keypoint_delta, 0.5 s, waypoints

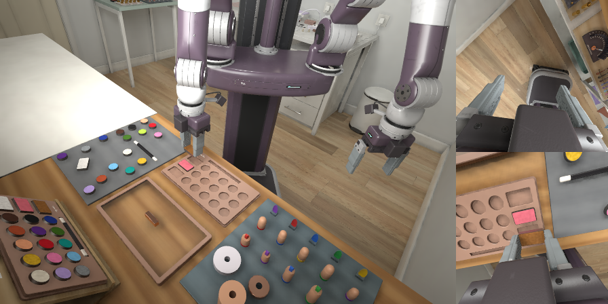R -67 465 555, -1 100 1, -71 -1 70, 43. L 416 440 481, 0 100 0, -100 0 -2, 94. Base. Camera 1265, 5 65 76, 100 -8 0

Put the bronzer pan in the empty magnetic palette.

R510506498495500508507501492 L499500500501500500501500500
